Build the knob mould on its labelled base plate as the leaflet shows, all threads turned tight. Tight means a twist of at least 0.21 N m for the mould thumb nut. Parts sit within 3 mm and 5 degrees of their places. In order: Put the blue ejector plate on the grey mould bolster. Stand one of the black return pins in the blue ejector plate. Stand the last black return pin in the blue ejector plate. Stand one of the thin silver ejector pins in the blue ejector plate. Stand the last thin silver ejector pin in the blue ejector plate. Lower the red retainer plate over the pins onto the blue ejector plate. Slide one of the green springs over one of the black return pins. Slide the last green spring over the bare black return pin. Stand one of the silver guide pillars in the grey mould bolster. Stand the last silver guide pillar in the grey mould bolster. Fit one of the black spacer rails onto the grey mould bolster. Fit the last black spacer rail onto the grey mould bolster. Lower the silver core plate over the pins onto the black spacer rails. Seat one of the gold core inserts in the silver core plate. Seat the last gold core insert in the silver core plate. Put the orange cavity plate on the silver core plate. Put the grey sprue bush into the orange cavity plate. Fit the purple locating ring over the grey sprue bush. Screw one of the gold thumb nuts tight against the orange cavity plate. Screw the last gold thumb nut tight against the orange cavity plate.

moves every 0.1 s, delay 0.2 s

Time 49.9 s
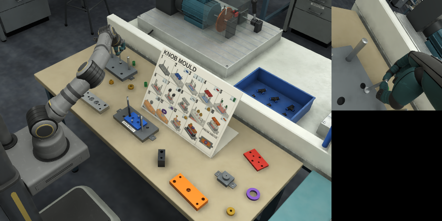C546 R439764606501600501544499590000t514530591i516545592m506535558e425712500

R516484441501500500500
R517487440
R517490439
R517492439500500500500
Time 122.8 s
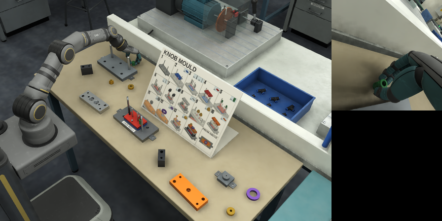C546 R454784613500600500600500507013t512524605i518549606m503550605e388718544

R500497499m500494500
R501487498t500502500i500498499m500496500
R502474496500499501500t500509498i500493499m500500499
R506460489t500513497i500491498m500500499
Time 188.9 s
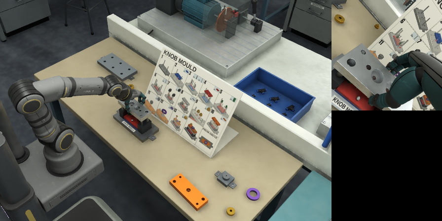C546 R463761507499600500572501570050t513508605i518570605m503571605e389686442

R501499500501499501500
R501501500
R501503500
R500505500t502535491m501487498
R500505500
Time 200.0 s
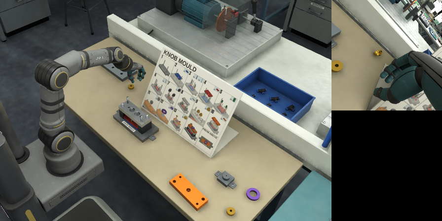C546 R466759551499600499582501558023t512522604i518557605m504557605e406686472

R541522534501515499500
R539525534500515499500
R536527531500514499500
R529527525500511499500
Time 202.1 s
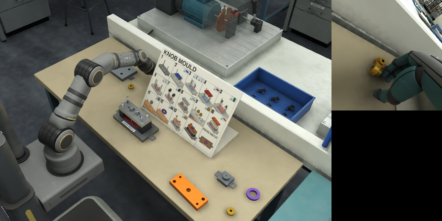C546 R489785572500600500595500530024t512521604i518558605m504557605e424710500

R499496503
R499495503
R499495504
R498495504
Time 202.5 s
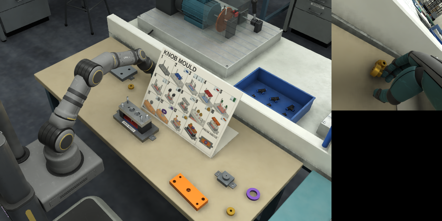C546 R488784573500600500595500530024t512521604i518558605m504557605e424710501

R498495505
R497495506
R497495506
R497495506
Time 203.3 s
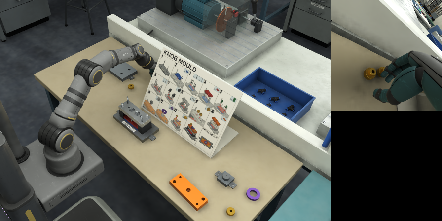C546 R486779577500600500595500530024t512521604i518558605m504557605e423711502

R526498506500491500500
R526500506501491500500
R518501504501494500500
R509501502
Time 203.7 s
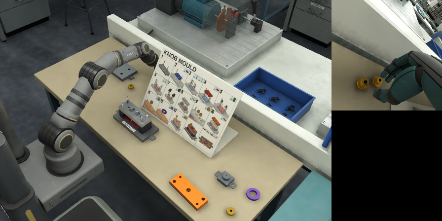C546 R494778580500600500592500539024t512521604i518558605m504557605e429716502

R502501500
R500500499500500500500
R500500499
hold
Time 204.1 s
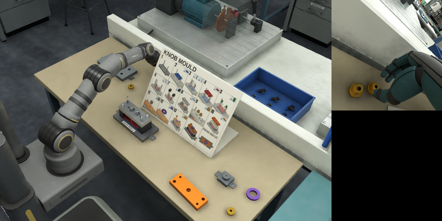C546 R496779580500600500591500541024t512521604i518558605m504557605e430718502

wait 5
R500503499
R500507499
R500510499
R500510500
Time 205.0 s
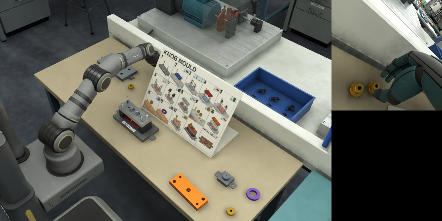C546 R496780580500600500591500541024t512521604i518558605m504557605e430718503

R500508500
R500507499
R500504499
hold
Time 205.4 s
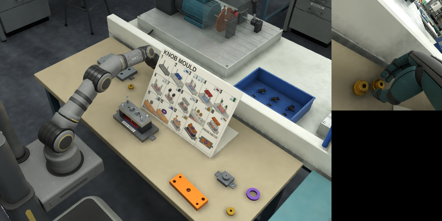C546 R496783580500600500591500541024t512521604i518558605m504557605e430719503

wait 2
Rt500503501i501497500m499497500
hold
Rt500503501
Rt501505500i500497500m500497500
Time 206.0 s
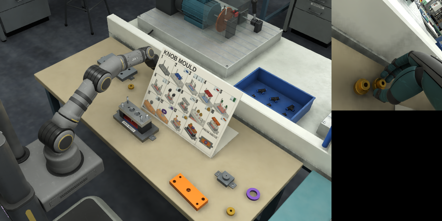C546 R496784580500600500591500541021t512522605i518556605m503555605e430719503

Rt501506499m500497500
Rt501507499i500497500
Ri500497500m500497500
Rt500505500m501497500
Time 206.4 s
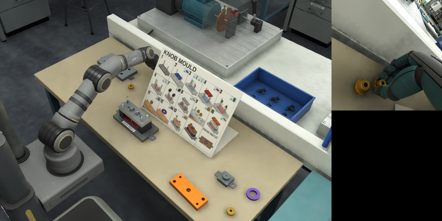C546 R496784580500600500591500541013t513527605i519553605m503553605e430719503

Rt500506499i499497500m501497500
Rm501497500
Rt500508498m501497500
Rt499509498i499497500
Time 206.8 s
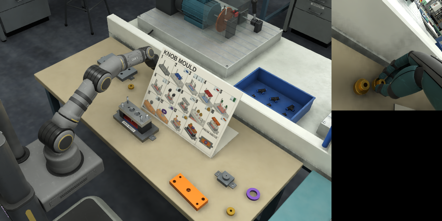C546 R496783580500600500591500541010t513529605i518552606m503553607e430719503

hold
R500499499
R497492495
R492482491
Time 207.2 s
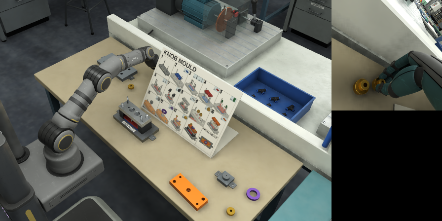C546 R495783580500600500591500541010t513531605i518552607m504554608e430719503

R478474484
R463472479t499498499
R453473473
R452473468t499498499
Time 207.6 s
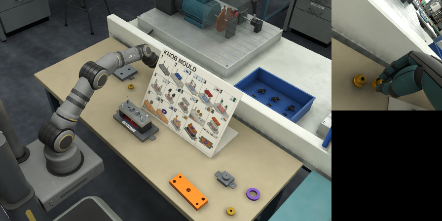C546 R489776576500600500591500541009t512531605i518553607m504553607e425708498

R454474463
R456475460t500503499
R460476455t501507499
R465477451
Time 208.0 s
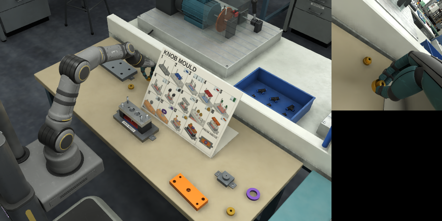C546 R472767563500600501591499541010t511527604i517550606m504551607e412693485

R473478446
R480479443t500503500
R489481440t501504499m500497499
R496483439t501505499
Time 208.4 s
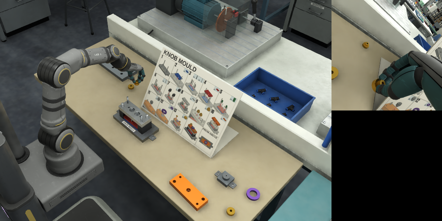C546 R461759545500600501591499541009t512529605i517551606m504551607e400685467

R504487437t501507498
R509490437t501507498
R515496440t501508498
R518501445
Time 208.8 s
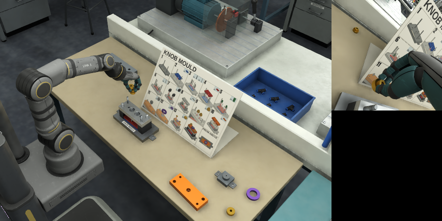C546 R460754522500600501591499541009t512530605i517551607m504551607e390684450

R514510457
R506516471
R501516485
R501512494
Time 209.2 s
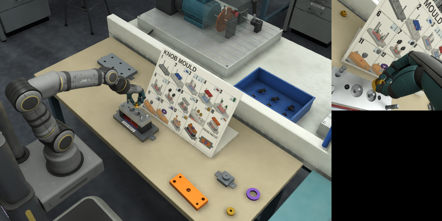C546 R465756505500600501591500541009t512531605i517552607m504551607e386686443

hold
hold
hold
hold
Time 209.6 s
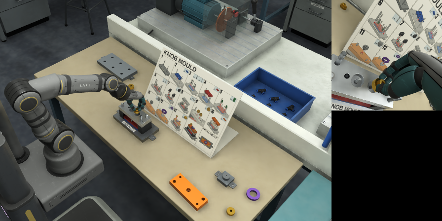C546 R465759504500600500591500541008t512531605i517552607m504551607e386686443

hold
R501500501
hold
R501500501
R501500501
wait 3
R501500500500500498500
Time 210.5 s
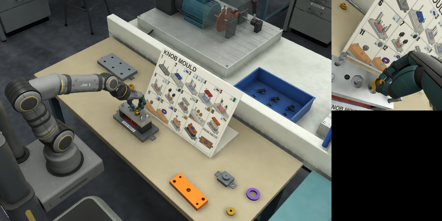C546 R465760504500600500591500541008t512531605i517552607m504551607e386686444

R500501500500500496500
R500503500500500495500
R500504500
R500506500
R501506500
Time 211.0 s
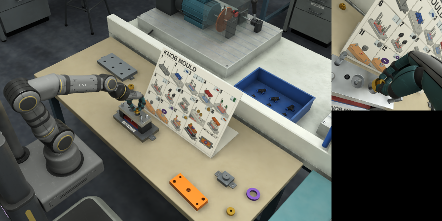C546 R465760504504600500591496541008t513531605i517552607m504551607e385686444

R501507500
R501507500
R500507500
R500507500
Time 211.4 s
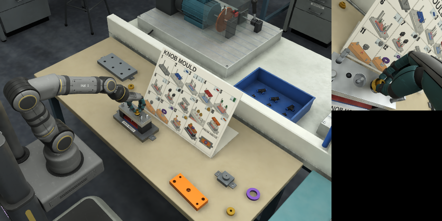C546 R465763504505600500591495541008t513531605i517552607m504551607e385685445

R501506500
R501505501
R501503501
hold
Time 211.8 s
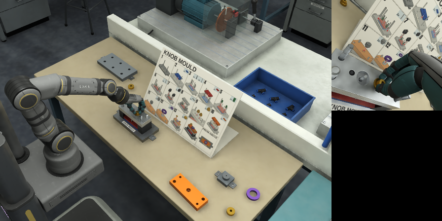C546 R465765504505600500591495541009t513531605i517552607m504551607e385685446

Rt499501499m500498499
hold
R501500500t499500499m500498500
Rt499502499
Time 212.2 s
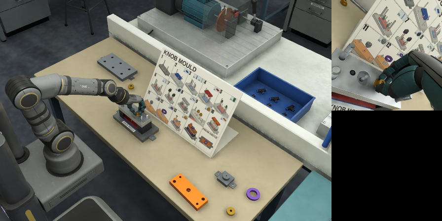C546 R465765504505600500591495541009t512530605i517552607m504551607e385685447

Rt499503499m500499500
Rt500506499
hold
hold
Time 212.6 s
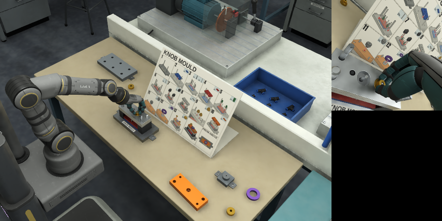C546 R465765504505600500591495541010t512529604i517551606m504550607e385685446

Rt500501500i500499500
R501499500t500499500i500499500m500499500
Rt500498500i500501500m500501500
R501497500t500498500i500502500m500502500
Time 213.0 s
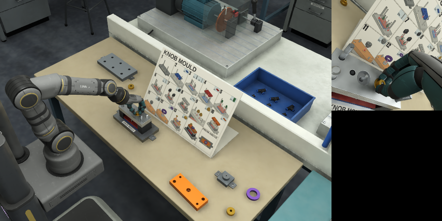C546 R465765504505600500591495541010t512529605i517552607m504551607e385685446

R501491501t500498500i500503500m500503500
R501484505500499500500t500497500i500503500m500503500
R503482519500497500500t500493500i500507499m500507499
R504485535500496501500t501495500i500505499m500505499
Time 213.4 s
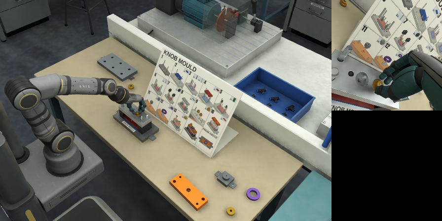C546 R465763504505600500591495541014t512527605i517554607m504553607e385685446

R502491551499494501500i500503499m500503499
R498496560500493501500
R493499565500492501500
R490502565500493501500i500499500
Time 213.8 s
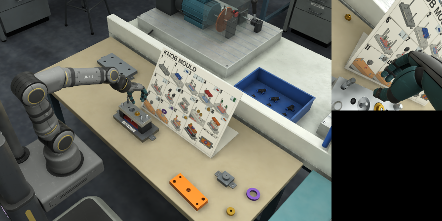C546 R466758518504600500589497546024t512522605i517559606m504558606e389684450

R488504565500493501500
R489506565501493501500
R493508565501492501500
R499510565501492500500
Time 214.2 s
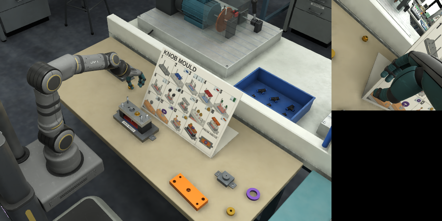C546 R461759544502600499584498555024t513521605i517558606m504558606e400685466

R511512562501492500500
R523514557501493500500
R537516548501493501500
R546517540501494501500
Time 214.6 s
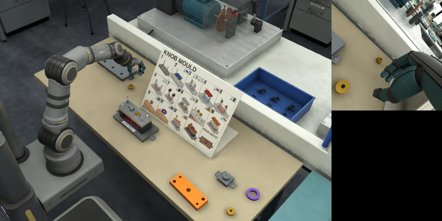C546 R463763567502600499578499562024t513521605i517558606m504558606e410691483

R554518530501494500500
R555520523501495500500
R544524516501496500500
R528527512
